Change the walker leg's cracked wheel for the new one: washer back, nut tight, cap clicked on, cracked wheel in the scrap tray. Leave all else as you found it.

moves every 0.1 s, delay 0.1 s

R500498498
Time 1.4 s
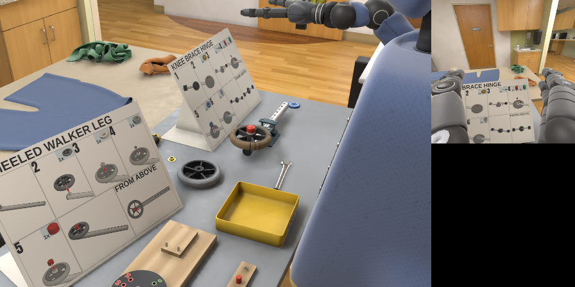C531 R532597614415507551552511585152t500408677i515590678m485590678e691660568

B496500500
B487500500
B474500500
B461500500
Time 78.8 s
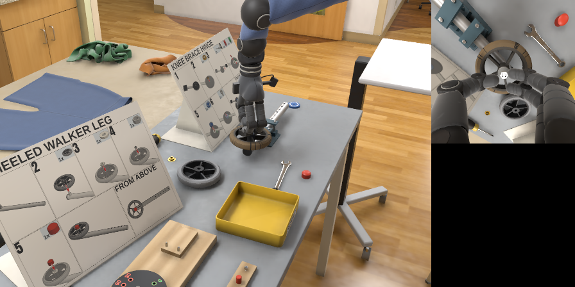C531 R522668548500600500513500401013t500481659i515517660m485517660e626549557

R501499502501552499500
R501498501500551499500e501513505
R502499501500551500500
R502498501501551500500e504513505
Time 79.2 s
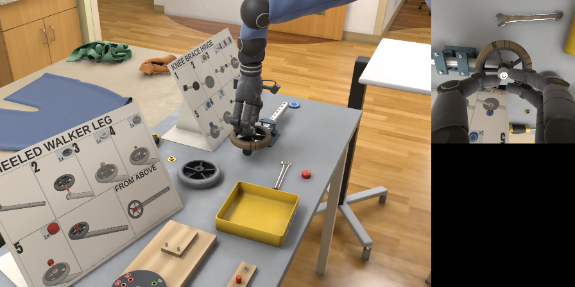C531 R522668549500600500434500424013t500481659i515517660m485517660e627553559

R503499501500551499500
R503499500500550499500e502512504
R503499499500549500500
R504499498501549500500
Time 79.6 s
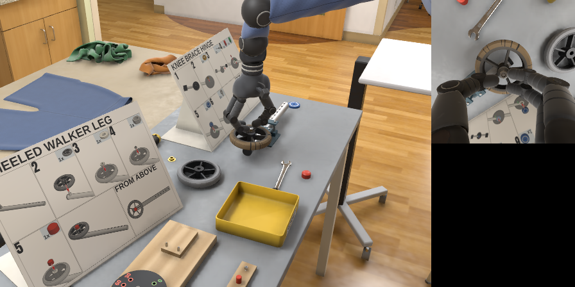C531 R524668550500600500401500487013t500481659i515517660m485517660e629558561

R504499498501549499500e503511504
R503498498500549499500e502509503
R502498497500549500500
R502499497500545500500e502510503
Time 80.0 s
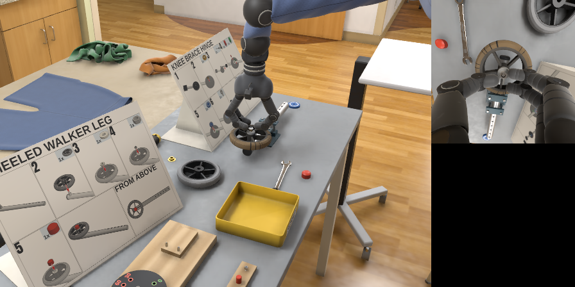C531 R525668549500600500416500555013t500481659i515517660m485517660e630562562

R501499497500527500500
hold
R501498498500501500500
R500498499
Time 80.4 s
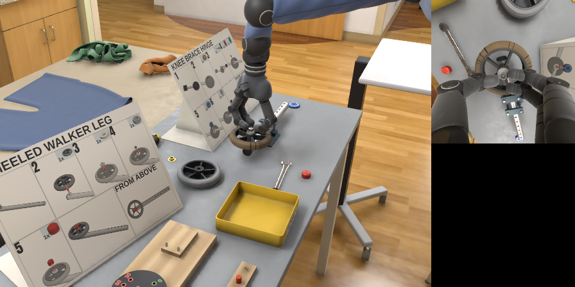C531 R525668549500600500426500567013t500481659i515517660m485517660e630563563

Rt500505500i500495500m500495500
R500499499501498500500e498498499
R501498499501497500500t500505500i500495500m500495500e498494498
R500497499500497500500t500499500i500498500m500495500e498495498
R500498499500497500500i500500499m500495500
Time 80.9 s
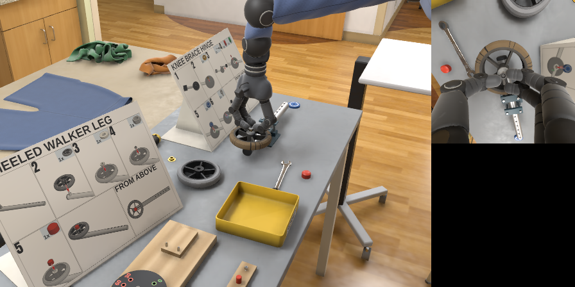C531 R525668549500600500424500565005t500485659i515514661m485512660e630561562

R500499499500497500500t500500499i500499499m500501500
R500499499500495500500t500504498i500496498m500500499
R500499499500490500500m500500499
R500499499500483500500
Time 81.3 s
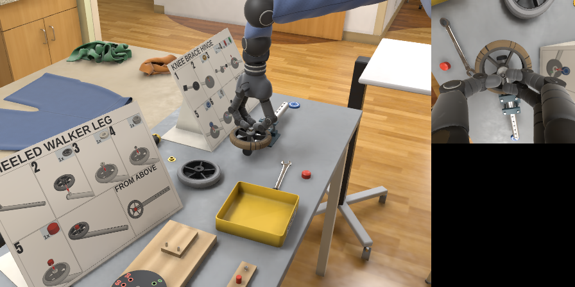C531 R525668550500600500419500558004t500485659i515513660m485510659e630560562

R499499499500472500500t500504498m500498499
R498499500500463500500i500495498e496495498
R498499500500456500500t500505497m500498499
R497499499500452500500i500494497e495490496
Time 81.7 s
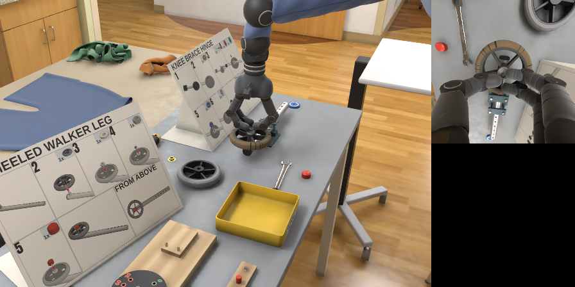C531 R524668550500600500401500512002t500486659i515514660m485508659e629558561

R497499499500450501500t500506497i500493497m500498499
R497499498500449501500i500492497e495491496
R497499498500449500500
R498499498500449500500t500507496i500491496m500499499e494490495
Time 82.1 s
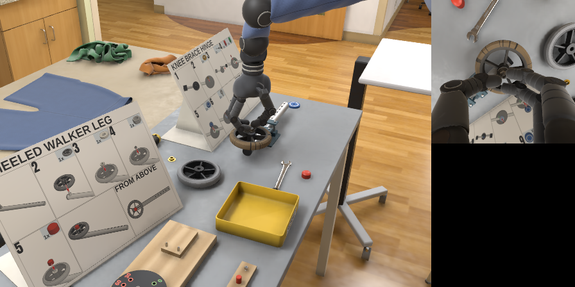C531 R523668550500600500413500450001t500486659i515514661m485507658e627553559

R498499497500449501500i500490495m500498499
R499499497500450501500e496489495
R499499496500449500500t500508495i500489495m500498499
R499499496500449500500
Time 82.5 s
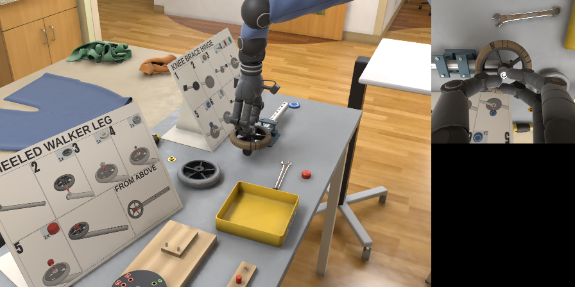C531 R522668549500600500478500402000t500487659i515515661m485505657e625548556

R500499496500449501500e496490495
R501499496500450501500e497488494
R502499496500449501500e497488494
R502499497500449501500e497488494
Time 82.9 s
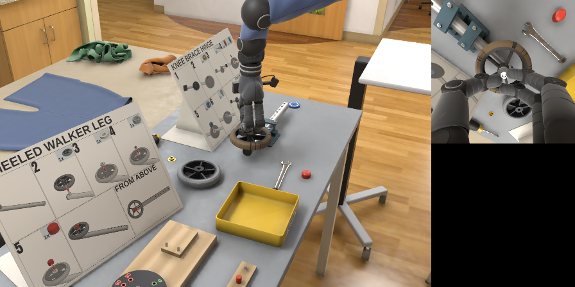C531 R522668547500600500549500413000t500487659i515515661m485504656e624542554

R503499497500449500500
R503499497500449500500
R503499498500449501500e497489494
R504499499500449501500
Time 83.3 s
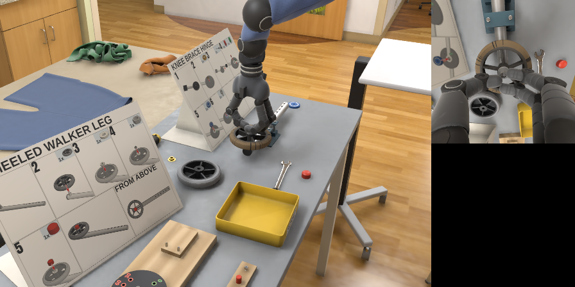C531 R523668546500600500592499461000t500487659i515515661m485504656e623536551

R504499499500449501500
R504499499500450500500e496487492
R504499500500450500500e495485490
R504499501500449500500e495486490
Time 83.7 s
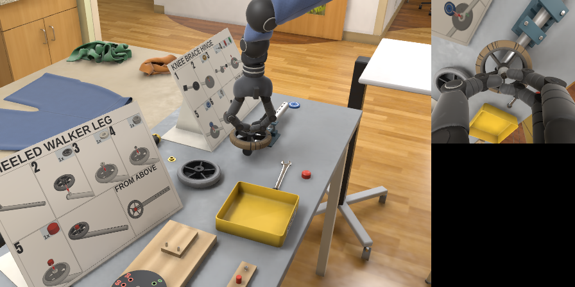C531 R524668546500600500594500533000t500487659i515515661m485504656e622529547

R504499501500449501500e495487491
R503499502499449501500e494488491
R503499502499450500500
R502499503500451500500
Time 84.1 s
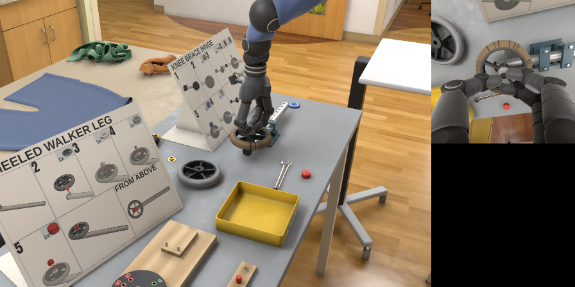C531 R525668547500600500539500592000t500487659i515514661m485504656e620523542

R501499502500464500500e496497496
R501499501500483500500
hold
hold
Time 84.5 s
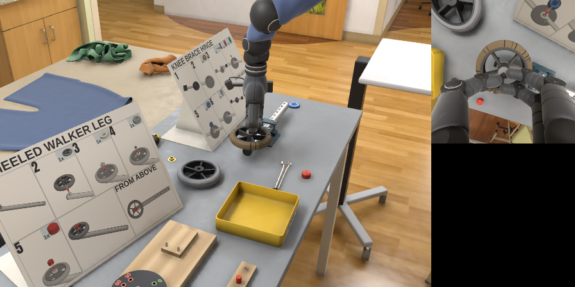C531 R525668548501600500507500600000t500486659i515514661m485504656e619521541

R500498498500500500500
hold
Ri500489493
hold
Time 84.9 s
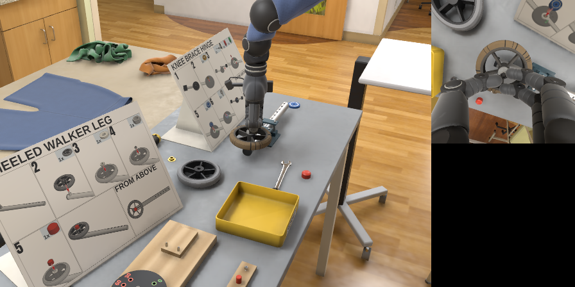C531 R525668548501600499507500600000t500486659i515514661m485504656e619521541

Rt500506497i500491495
R500499499500502500500t500502499i500496498e501507505
R500499499501504500500t500499500i500501500m500501500e503511508
R500500499501510500500t500498500i500502500m500502500
R500500498500516500500t500496500i500504500m500504500
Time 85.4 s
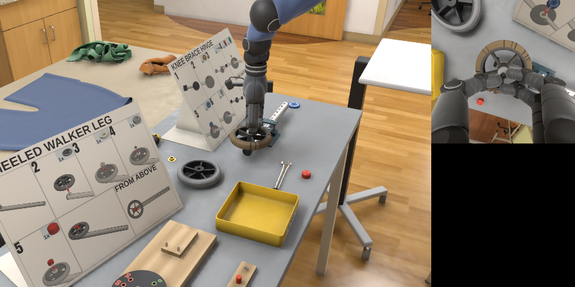C531 R525668548500600500517500599003t500485659i515515661m485505656e621524543

R500499498500526500500t500495500i500505500m500505500
R499498497500535500500i500502500m500508502
R498498496501543500500t500499500i500500499m500508503
R498499496501548499500m500507503e501516510
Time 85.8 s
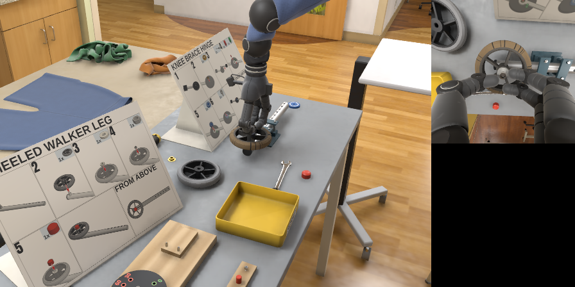C531 R525668547500600500558500581012t500481659i515518661m485513658e623529546

R497499496500550499500e500516509
R497499497500551500500e501517509
R497498498501551500500
R497498499501551499500
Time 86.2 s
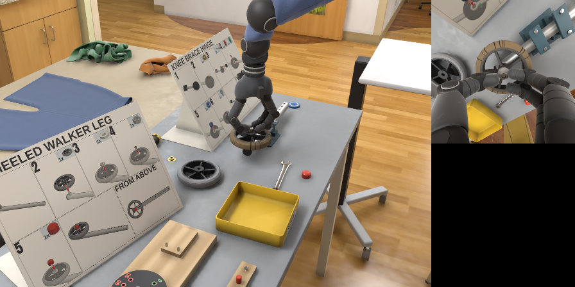C531 R524668546500600500599500512013t500481659i515517660m485516660e624535550

R497499499500551499500e499518509
R497499500500552500500
R497499500501551500500
R498498501501551499500e499516507
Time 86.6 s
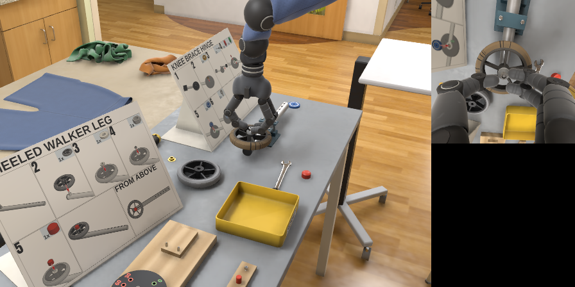C531 R522668547500600500581500442013t500481659i515517660m485516660e625542554

R497499501500551499500
R498498501500551500500e500515506
R500499502500551500500
R500498502501551500500e501515506
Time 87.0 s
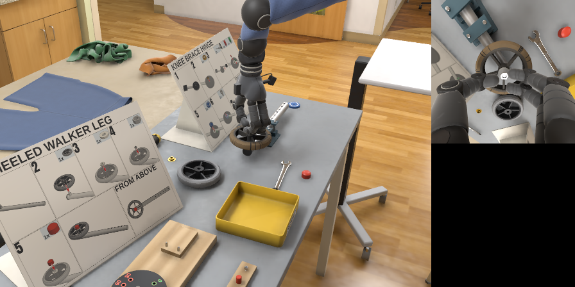C531 R522668548499600500529500404013t500481659i515517660m485516660e626547556

R501499502501551499500
R500499501500551499500e500513505
R501499501500551500500
R502499501500552500500
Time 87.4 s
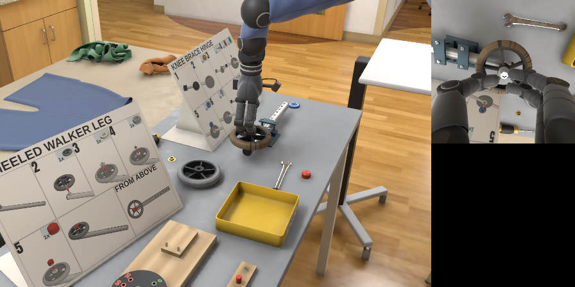C531 R522668549499600500448500414013t500481659i515517660m485516660e627552558

R503498501500551499500e503513505
R503498501500551499500
R503498500501550499500
R503499499501549500500e503512504
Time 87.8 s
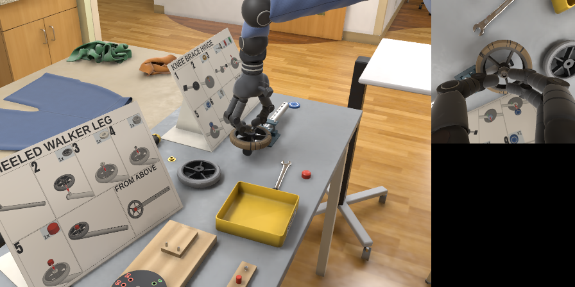C531 R523668550500600500404500472013t500481659i515517660m485516660e628557561

R504499498500549500500
R503499498500549500500e502510503
R503499498500549499500
R502498497500549499500
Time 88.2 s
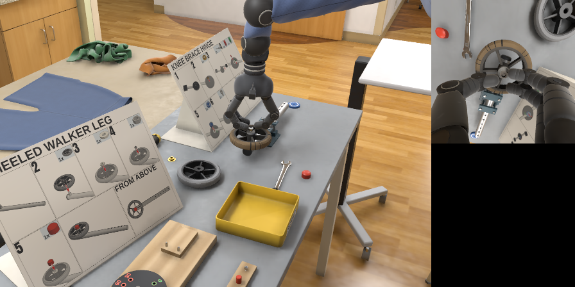C531 R525668550500600500409500542013t500481659i515517660m485516660e630561562

R502498496500543500500e502510503
R502499497501525500500
hold
R500498499500501500500
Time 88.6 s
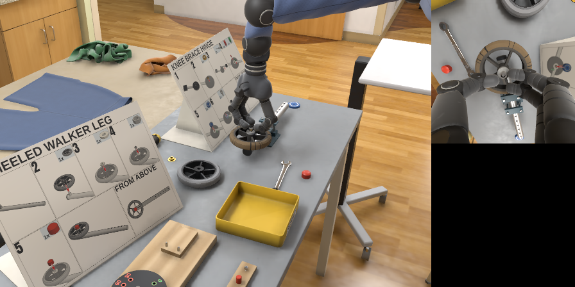C531 R525668549500600500426500568013t500481659i515517660m485516660e630563563

hold
Rt500506500i500495500m500496501
R500498498500498500500e499497499
R500497498500497500500t500505500i500495500m500495500e498494498
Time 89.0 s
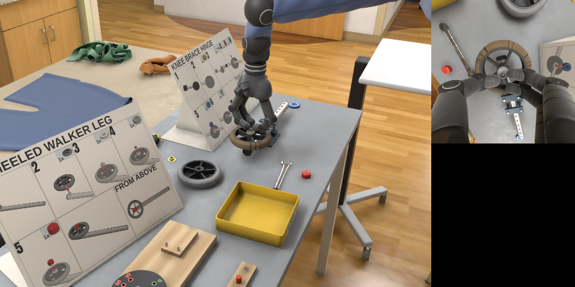C531 R525668549500600500426500567006t500485659i515514660m485514661e631562562

R499497498500497500500t500499500i500494500m500494500e497495498
R499499498500497500500t500499499i500500499m500494500
R500499499500497500500t500501498i500498498m500500499
R500499499500495500500t500505497i500496497m500499498
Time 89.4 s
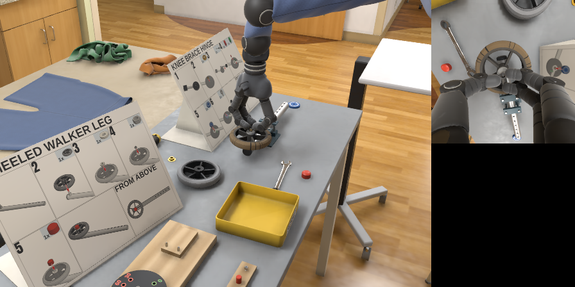C531 R525668549500600500423500564003t500485659i515513660m485508660e630560562

R500498499500489500500t500508496i500493497m500497497
R499498499500481500500t500509495i500492496m500495497
R499498500500471500500
R498498500500463500500t500509495i500490496e496492497
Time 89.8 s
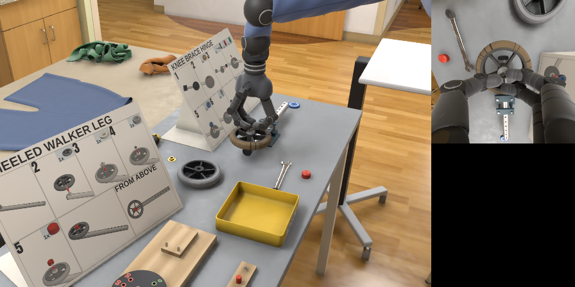C531 R524668550500600500406500535001t500486659i515513661m485505657e630560561

R497499500500456501500
R497499500500453501500i500490495m500499500
R497499499500451501500e495492496
R497499499500450500500
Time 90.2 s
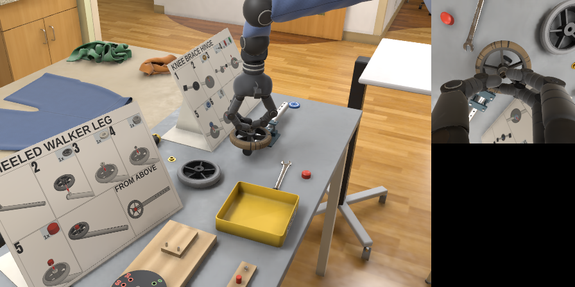C531 R523667550500600500403500476000t500486659i515514661m485504657e628555560

R497499498500449500500
R497499498500450501500e494491496
R497499497500449501500
R498499497500449501500
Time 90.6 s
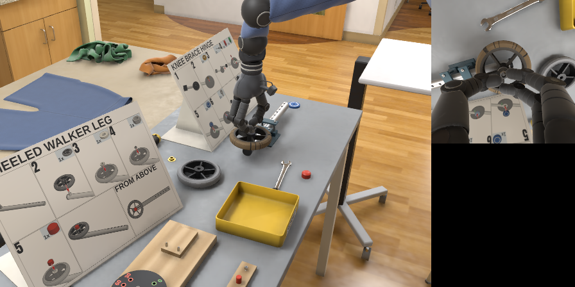C531 R522667549500600500444500417000t500486659i515514661m485504657e626550558

R498499496500449500500e494490494
R499499496500449500500e494487493
R499499496500449501500e495488494
R500499496500449501500e497489495
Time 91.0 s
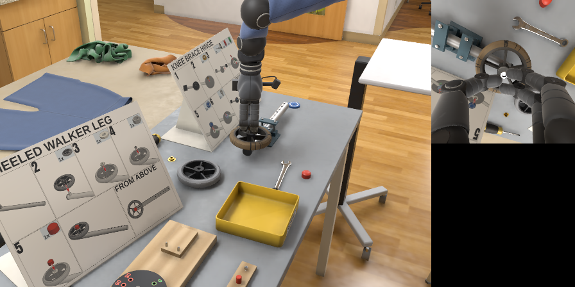C531 R522667548500600499524499403000t500487659i515515661m485504657e625545555

R501499496500450501500e496489494
R501500496500450501500e496489494
R502500496500449501500e496489494
R503500497500448500500e495488493
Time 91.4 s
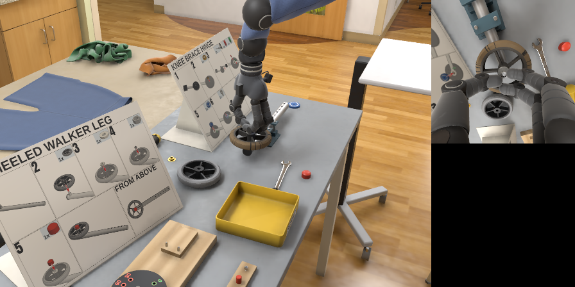C531 R522667546500600499583500445000t500487659i515515661m485504657e624539552

R503500497500449500500
R503500498500450501500
R504500499500450501500e498488493
R504500499500449501500e496485491
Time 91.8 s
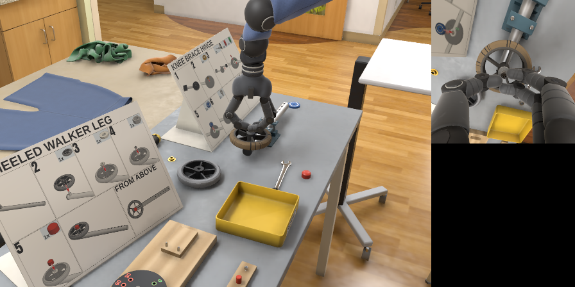C531 R524667546500600500599500515000t500487659i515515661m485504657e623533549

R504500500500449500500i500487494e495486491
R503500500500449500500e495487491
R503500501500449500500
R503499502499449500500
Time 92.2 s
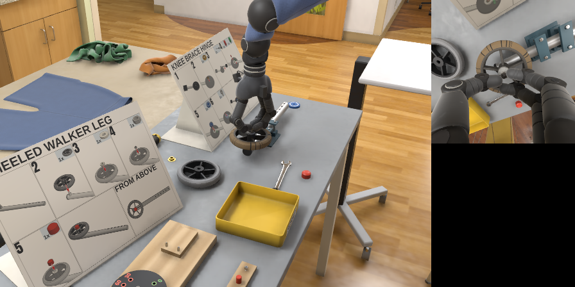C531 R525667547500600500563500578000t500487659i515515661m485504657e621526544

R502500502499450500500e493488490
R502500502499451501500
R501500501500464501500e497497497
R501500500500483500500
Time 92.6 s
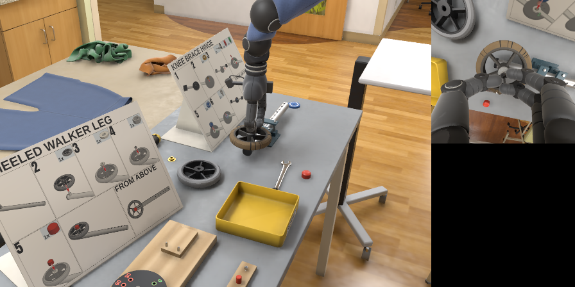C531 R525667548500600500509500600000t500487659i515514661m485504657e620521540

R500500499500496500500
R500500499
hold
R500498499e499506504
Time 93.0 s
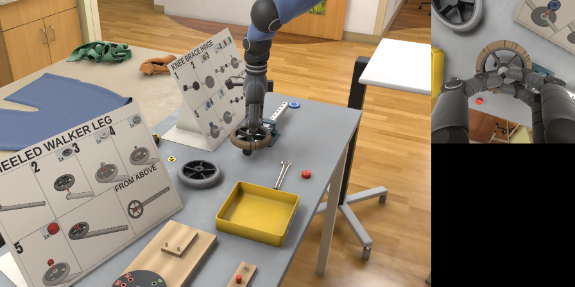C531 R525667548500600500507500600000t500486659i515514661m485504657e620521540

R500497499t500507496i500489494e502508506
R500494499m500501501e504509507
R500490499e505508507
R504486500t500507496e511508509
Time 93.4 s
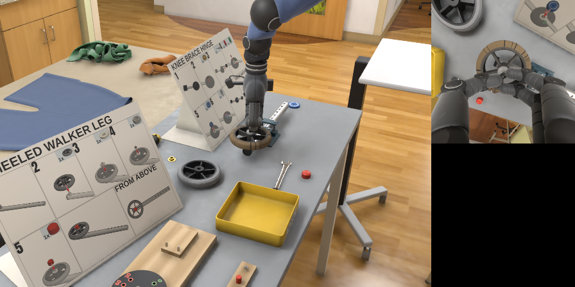C531 R525665548500600500507500600000t500486659i515514662m485504657e622523542

R512485501e520510512
R525487505501502500500e534518520
R538492509e549530528
R547497512500502500500i500490494e558541532
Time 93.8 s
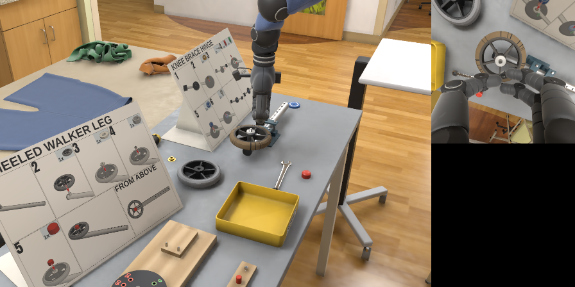C531 R537661552499600501509499600000t500486659i515514662m485504657e636529551

R551500514500503500500e557536525
R548509513e548526516
R540521509501503499500
R527536505500503499500
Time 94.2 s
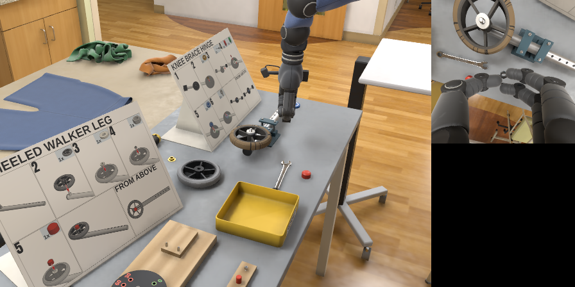C531 R554665557499600501513499599000t500486659i515514662m485504657e657541559

R513546502500503499500
R504550500500502499500e494534513
R500546499500502499500e493541514
R501535499e501545514
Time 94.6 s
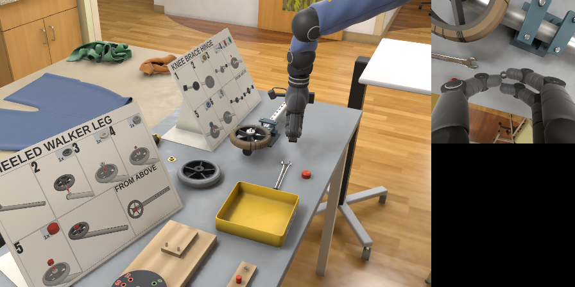C531 R557687558501600500517500599000t500486659i515514662m485504657e656555564

R501524499500501500500e502535510
R501513499e501518505
R500504498
hold
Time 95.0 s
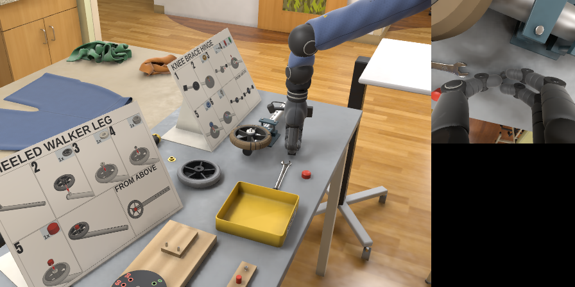C531 R558692558500600500517500599000t500486659i515514661m485504657e656563567

hold
Rt500506497
Rt500503499i500495498
R500499498t500499500i500500501
Rt500498500i500502500m500502500
R500496498t500497500i500503500m500503500
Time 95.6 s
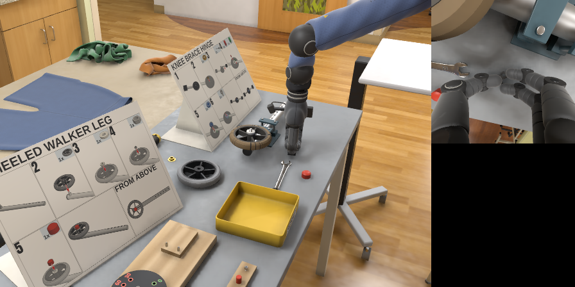C531 R558692558500600500517500599001t500486659i515514662m485505657e656563567

R500485499500501501500t500496500i500505500m500505500
R500471499501502501500t500492499i500508499m500512501
R500458498501502501500t500491500i500508499m500515502
R498449498501502501500t500494500i500505499m500512502e509477493
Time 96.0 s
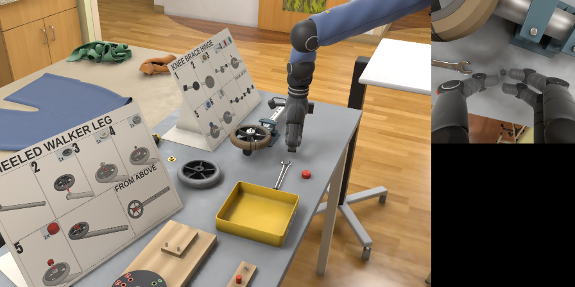C531 R558682558499600501519499598019t500478659i515522661m485516658e660559566

R492447497501503501500
R484450494501503500500m500503501
R468465490501503499500
R454482487500503499500
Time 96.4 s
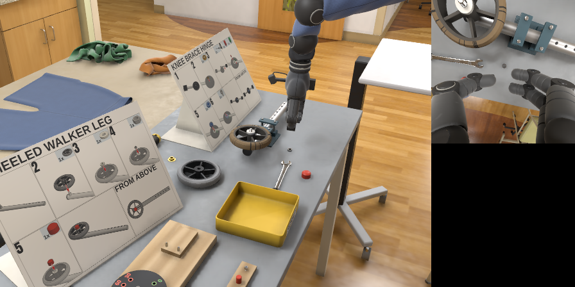C531 R553664557497600502523498597025t500475659i515524660m485522660e657550562

R446494485499503499500i500499500m500501500
R447499485499503499500e445497493
R453506486499503500500e450501493
R461513487499503500500
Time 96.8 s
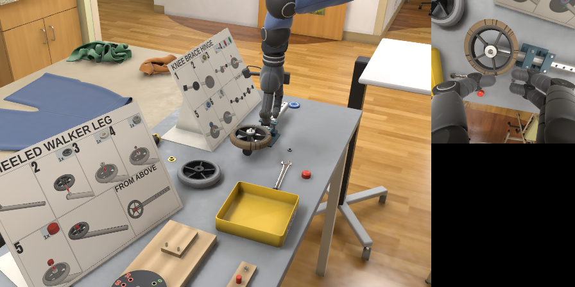C531 R532662551499600501527499596026t500475659i515523660m485523660e634547559

R478518492
R491518496
R500511499500500501500
hold
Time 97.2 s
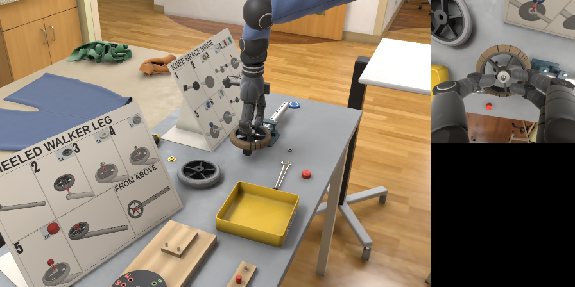C531 R523670548500600500529500596025t500475659i515523660m485523660e627551558

hold
hold
Rt500504500i500496500m500496500
R500498499t500505500i500495500m500495500
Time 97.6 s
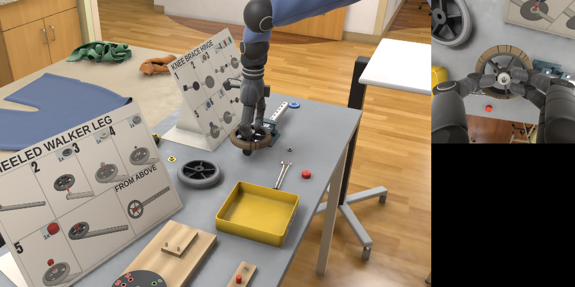C531 R523670548499600500529500596025t500475659i515523660m485523660e627551558

Rt500505500i500495500m500495500
Rt500504500i500495500m500495500
Ri500495500m500495500
Rt500498500i500495500m500499500
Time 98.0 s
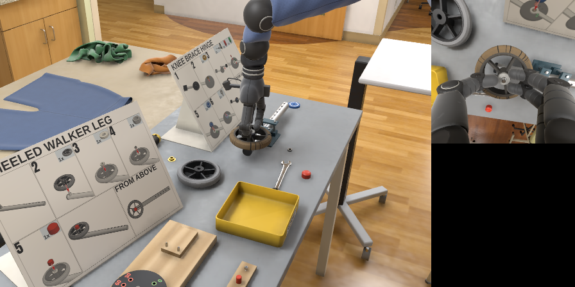C531 R523670548499600500529500596014t500481659i515517660m485518660e627551558

Rt500499499i500500499
Rt500502498i500499499m500498499
Rt500505497i500498498m500496498
Rt500506497i500496498m500495497
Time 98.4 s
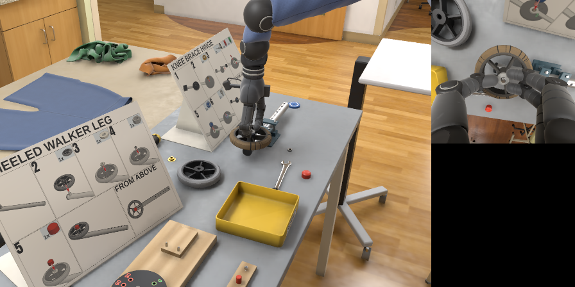C531 R523670548499600500529500596013t500480658i515515660m485517660e627551558

hold
Rt500505498m500495498
Rm500496498
R500498499i500497499
